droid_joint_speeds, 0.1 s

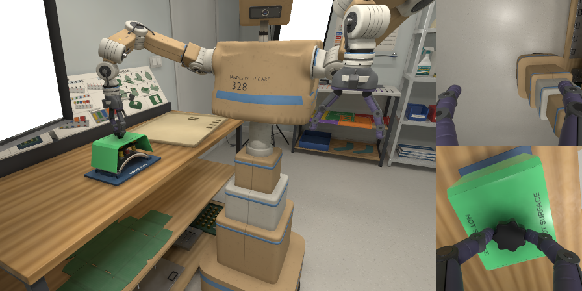R joints -46 127 35 95 -69 23 53, 382 -467 164, 0 0 -100, 33 94 0, 37, tips 0 -27 145, 0 26 146. L joints 144 35 -134 100 -75 39 -126, 389 332 284, 0 0 -100, 0 -100 0, 126, tips 0 75 146, 0 -74 147. Torso joints 497. Base. Camera 1048 320 485, -82 -42 -38, -45 89 -2

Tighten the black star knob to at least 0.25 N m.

[-0.02, -0.08, 0.10, 0.02, -0.07, -0.08, 0.94, 0.82, 0.000, 0.000, 0.000, 0.000, 0.000, 0.000, 0.00, 0.00, 0.00, 0.00, 0.00, 0.00, 0.00, 0.00, 0.000, 0.000, 0.000, 0.000, 0.000, 0.000, 0.000, 0.000, 0.000, 0.00]
